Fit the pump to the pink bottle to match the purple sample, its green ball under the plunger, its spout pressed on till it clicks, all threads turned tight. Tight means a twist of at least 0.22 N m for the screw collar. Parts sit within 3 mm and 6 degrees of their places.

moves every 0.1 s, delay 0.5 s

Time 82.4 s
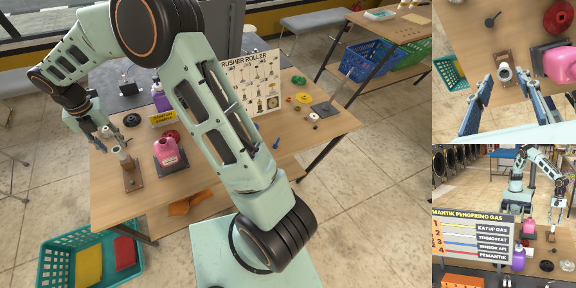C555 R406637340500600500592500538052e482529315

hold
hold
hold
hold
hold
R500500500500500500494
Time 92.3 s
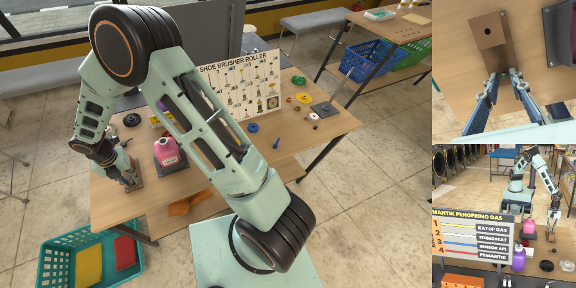C555 R414669320500600500593500538020e474534313

R500500500500500500497
R500500500500500500497
R500498500500500500497
R500488501500500500497
R502475502500500500497
R508462505500500500497
R514454510500500500497
R519452514499500500497
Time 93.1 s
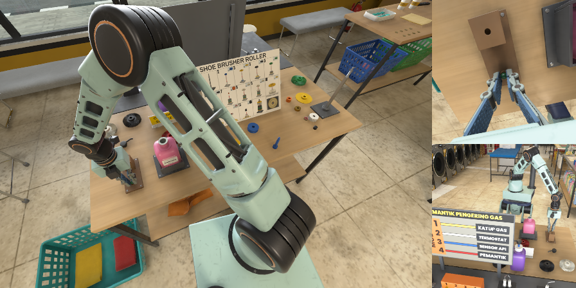C555 R414668320500600500592500538013e474534312

R522453518499500500497
R527456521500500499497e535480494
R530461523e533482493
R534467526499500499497
R537474529
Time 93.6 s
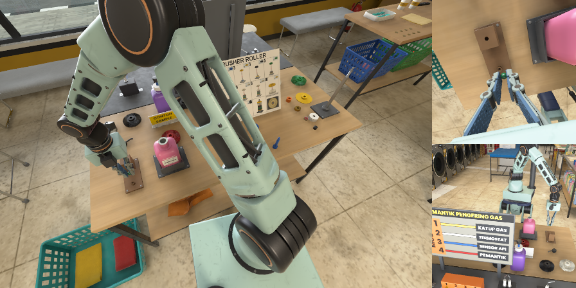C555 R419648325499600500592501538013e486522309

R539484530
R537494528
R527506520
R515515513
R505518505
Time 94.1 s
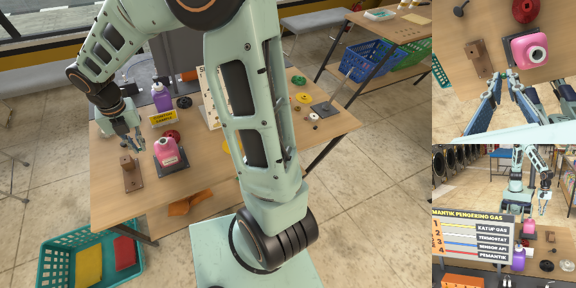C555 R436627338499600500592501539013e504512304

R501515501
R500508500
hold
hold
R500500500500500500511
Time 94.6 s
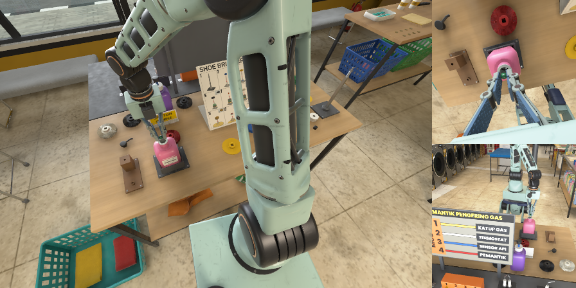C555 R449631348500600500592500539013e509512307

hold
hold
hold
R500498500
R501489500
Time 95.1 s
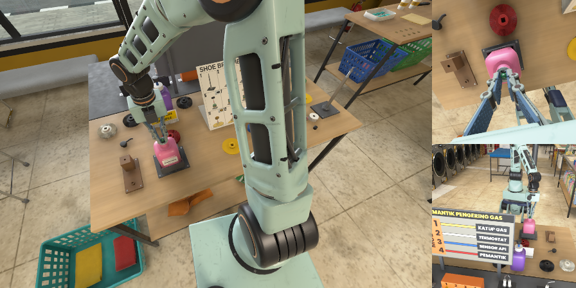C555 R449633348500600500592500539016e508512307

R505481501
R518482502
R533487504500500500503
R545494506
R551500507499500500505
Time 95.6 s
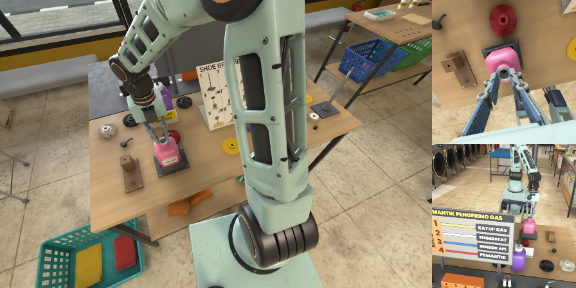C555 R449631348500600500592500539024e509512306

R555504508
R554506508
R554507507
R553507507500500499504
R554508507
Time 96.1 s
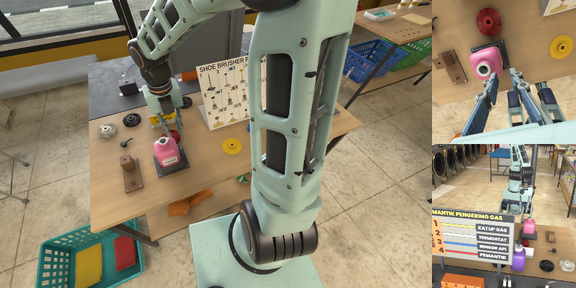C555 R468625351499600500592500539030e518506297

R553508507
R552508507e515501502
R552509507500500499504
R553511507
R552511508
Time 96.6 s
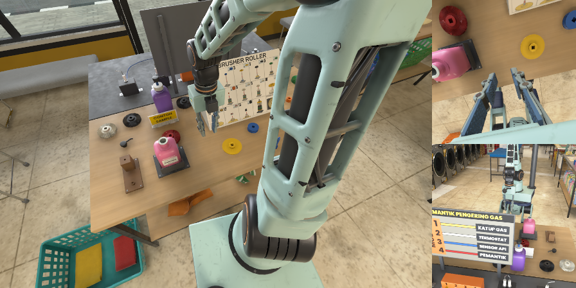C555 R501630356499600500592501539033e526504292

R553511508
R553512507500500500503
R552514507
R552514508
R549513507
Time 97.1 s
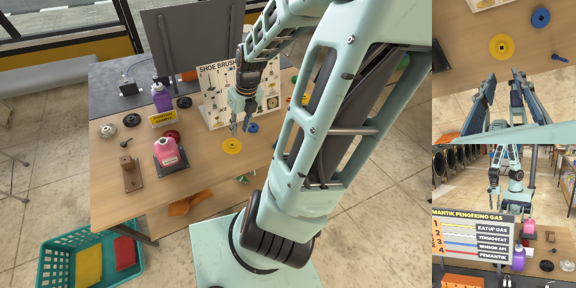C555 R527635359500600500592500539038e535505295

R545512506
R535509505
R522505503
R510502501
hold
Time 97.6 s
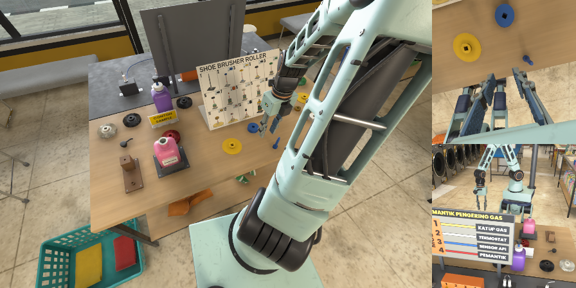C555 R556642364499600500592501539041e547510302

hold
hold
R503508505500501499491
R505516509499501499488
R504520508
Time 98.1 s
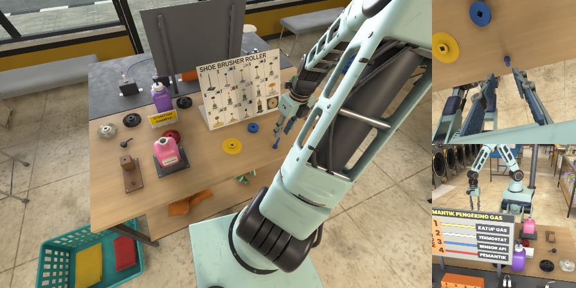C555 R567645365499600500592500539041e552513304

R503520505e509511512
R501519502e508510510
R501519501e505508510
R500516501e503507509
R500514500e503506507
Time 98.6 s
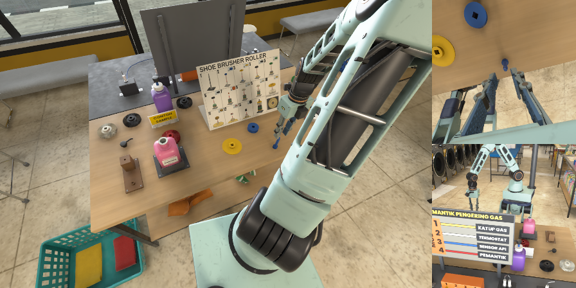C555 R568651368500600499592500538029e554516309

R500507500e501503503
hold
hold
R500500500500500500480
hold
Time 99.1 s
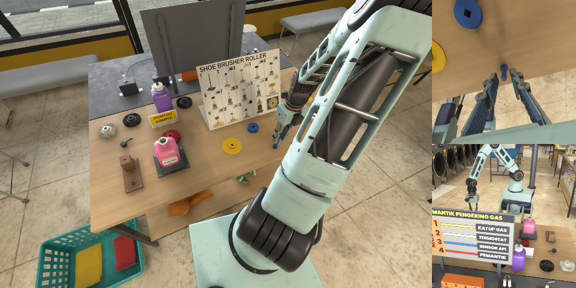C555 R569660369500600499593500538029e557521315

hold
hold
hold
hold
R500500500500500500496
